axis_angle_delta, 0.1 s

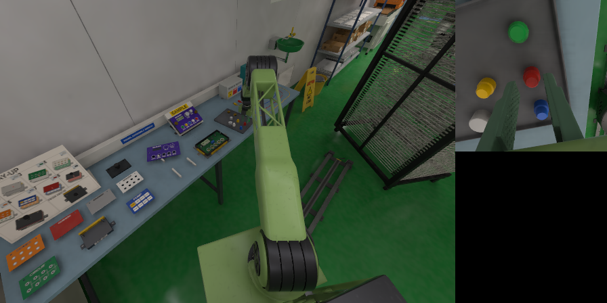R 1020 -293 35, 0 0 -100, -80 -60 0, 31. Base. Camera 14 171 934, 63 -20 -75, -30 -95 0

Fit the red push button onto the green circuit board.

position: -0.1 0.0 -1.2
base: 0.0 0.0 0.0
